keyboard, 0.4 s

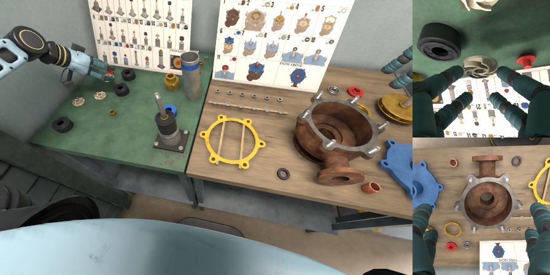R 365 168 211, 0 100 0, -98 0 21, 112, tips 19 -66 131, 19 66 131, -19 66 131, -19 -66 131. L -374 399 544, 39 74 54, -81 0 59, 38, tips 18 26 131, 19 -28 131, -19 -18 130, -19 19 130. Base. Camera 1289, 0 85 53, 100 0 0

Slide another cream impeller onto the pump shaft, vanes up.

L> d78 r56 s51 e19 x16 thumb 0 -3 -1 index 0 5 -1 middle 0 5 -1 ring 0 -5 -1
